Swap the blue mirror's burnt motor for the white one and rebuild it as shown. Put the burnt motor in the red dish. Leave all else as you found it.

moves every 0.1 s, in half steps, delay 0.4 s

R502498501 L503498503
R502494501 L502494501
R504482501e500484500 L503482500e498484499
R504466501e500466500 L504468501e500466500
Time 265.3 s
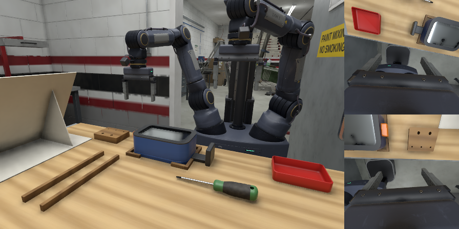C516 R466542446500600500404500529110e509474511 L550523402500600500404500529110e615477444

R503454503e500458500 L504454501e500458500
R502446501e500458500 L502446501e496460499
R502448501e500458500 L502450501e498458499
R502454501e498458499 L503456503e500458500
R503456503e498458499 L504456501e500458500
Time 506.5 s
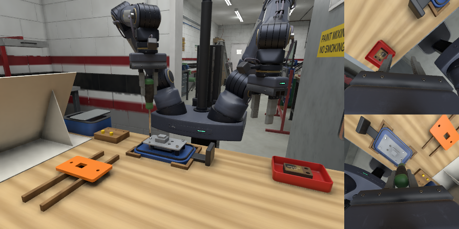C516 R481527409500600501407500462028e448457479 L567544388500600500472500596052e597447450

R554498492500380500500e499524456
R554498492499382498500e503528454
R556500491499380498500e504530452
R554500492500380500500e507530450
R554498492500378500500e514532449
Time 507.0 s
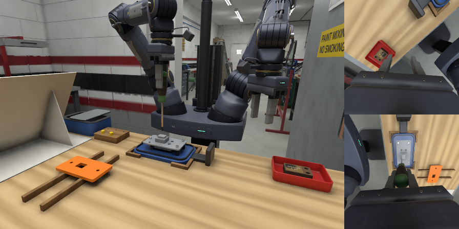C516 R493523407498600501477501403028e448460471 L567544388500600500472500596052e597447450

R550500494499388498500e514532454
R531510496499432498500
R509518500498476501500
R499514503
hold
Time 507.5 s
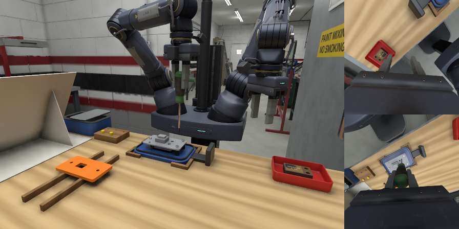C516 R508523404499600500578501437028e450468458 L567544388500600500472500596052e597447450

hold
hold
hold
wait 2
R499508503500456500500
R497518504500420500500
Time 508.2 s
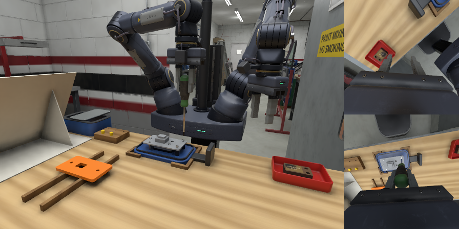C516 R510526404499600499589501454028e451471454 L567544388500600500472500596052e597447450

R497524504500438500500
R499520503500486500500
R499510503500546500500
R499504503500594500500e510482511
R499504503500616500500
R499504503500620500500
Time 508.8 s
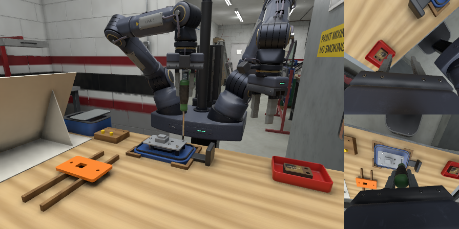C516 R510530404499600499600501490028e449474453 L567544388500600500472500596052e597447450

R499504503500622500500
R500504504500622500500e519478513
R500504504500620500500
R499504503500622500500
R499504503502622499500
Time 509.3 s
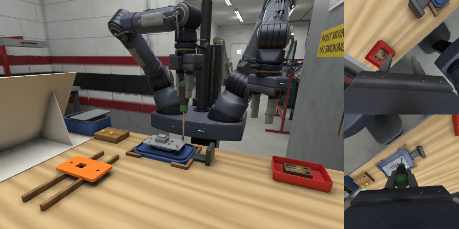C516 R510530404499600499555500416028e452469456 L567544388500600500472500596052e597447450

R500504504500622500500e521484512
R500504504500622500500
R499504503502622499500
R501504502502622499500
R502504504500622500500
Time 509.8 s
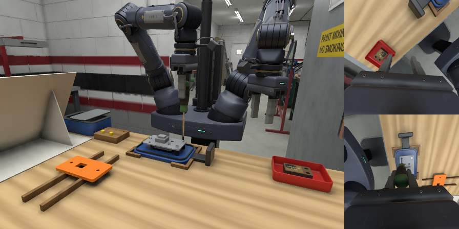C516 R510530404499600501449500414028e457463460 L567544388500600500472500596052e597447450

R500504504500620500500
R500504504502622499500e519486511
R501504502502620499500
R502504504502620499500
R500504504500622500500
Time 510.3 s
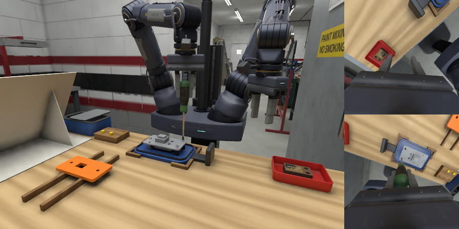C516 R510530404500600501400500508028e463458465 L567544388500600500472500596052e597447450

R500504504500620500500
R499504503499622498500e519492511
R499504503499614498500
R501504502500572500500
R502504504500528500500
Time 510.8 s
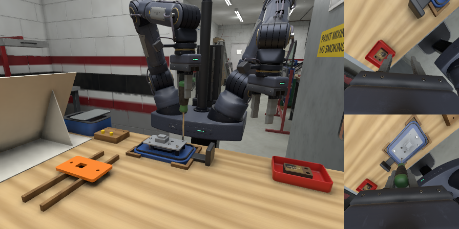C516 R510530404501600500461500592028e470454469 L567544388500600500472500596052e597447450

hold
hold
hold
R499494503502488499500
R499484503502472499500
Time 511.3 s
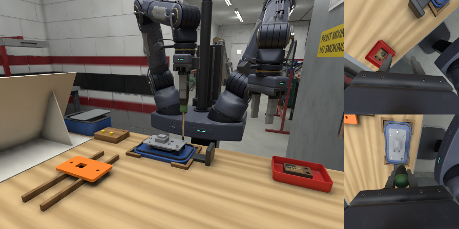C516 R510530404501600499526501597028e474452471 L567544388500600500472500596052e597447450

R499484503500438500500
R501492502499404498500
R500498504500390500500
R499500503500386500500
R499500503500388500500
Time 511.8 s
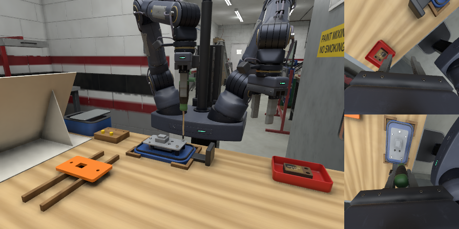C516 R510528404501600500510500600028e473452471 L567544388500600500472500596052e597447450

R499498503500386500500e474516481
R499498503500386500500
R499500503500384500500
R499500503500384500500
R499498503500388500500
